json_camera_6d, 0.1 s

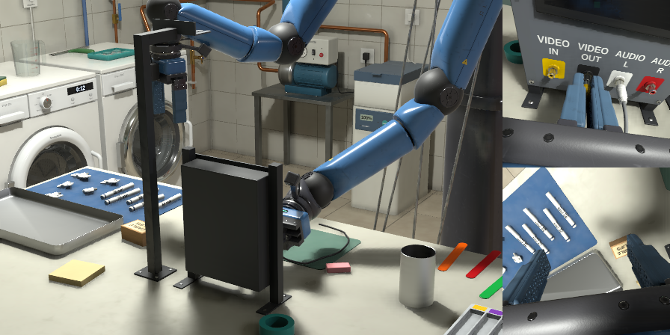R -181 -121 1766, 2 95 31, 53 25 -81, 94. L 7 157 1469, -54 50 -68, -82 -16 55, 10. Base. Camera 662, -2 -95 -31
{"right": {"position": [-0.181, -0.121, 1.766], "rotation": [0.850, -0.175, 0.498, 0.527, 0.251, -0.812], "gripper": 0.094}, "left": {"position": [0.007, 0.157, 1.469], "rotation": [-0.164, -0.854, -0.494, -0.823, -0.158, 0.546], "gripper": 0.010}, "base": [0.000, 0.000, 0.000]}

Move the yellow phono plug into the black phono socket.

{"right": {"position": [-0.181, -0.121, 1.766], "rotation": [0.850, -0.175, 0.498, 0.527, 0.251, -0.812], "gripper": 0.094}, "left": {"position": [0.005, 0.159, 1.465], "rotation": [-0.164, -0.853, -0.495, -0.823, -0.158, 0.545], "gripper": 0.000}, "base": [0.000, 0.000, 0.000]}
